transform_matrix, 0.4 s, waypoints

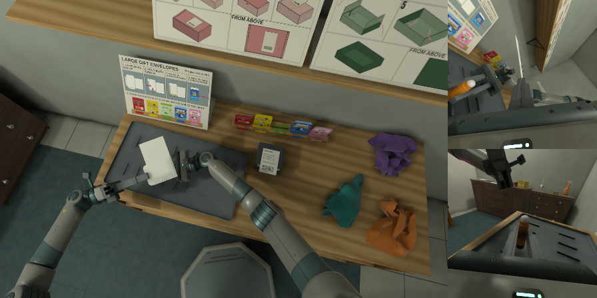R 611 270 65, -1 97 -26, 100 0 -2, 22. L 550 259 225, 22 -97 11, -34 3 94, 0. Base. Camera 283 6 1131, 35 -5 -93, -12 -99 1
right matrix: 0.017 1.000 -0.007 0.611 0.261 0.002 0.965 0.270 0.965 -0.018 -0.261 0.065; gripper: 0.022
left matrix: 0.915 -0.337 0.219 0.550 0.243 0.028 -0.970 0.259 0.321 0.941 0.108 0.225; gripper: 0.000
base: 0.000 0.000 0.000

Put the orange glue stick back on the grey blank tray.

right matrix: 0.000 1.000 0.002 0.611 0.264 -0.002 0.964 0.273 0.964 0.001 -0.264 0.048; gripper: 0.055
left matrix: 0.915 -0.338 0.219 0.550 0.242 0.028 -0.970 0.258 0.321 0.941 0.108 0.225
